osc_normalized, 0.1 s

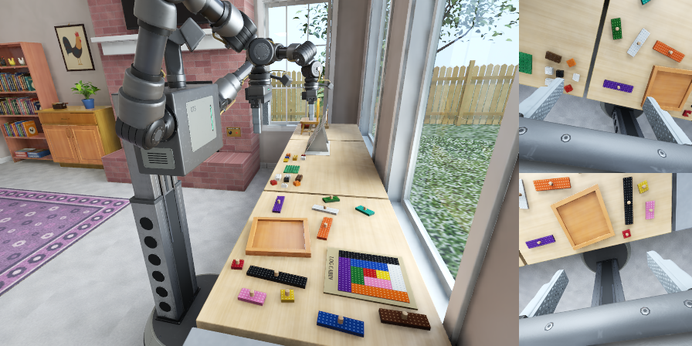R 377 -89 1207, 0 0 -100, 0 -100 0, 110. L 499 411 1146, 3 -4 -100, 5 -100 4, 110. Base. Camera 580 -910 1382, -24 90 -37, 97 24 -4

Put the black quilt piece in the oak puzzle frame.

[0.000, 0.000, 0.000, 0.000, 0.000, 0.000, -1.00, -0.051, 0.081, -0.012, -0.035, -0.012, 0.029, -1.00, 0.000, 0.000, 0.000]
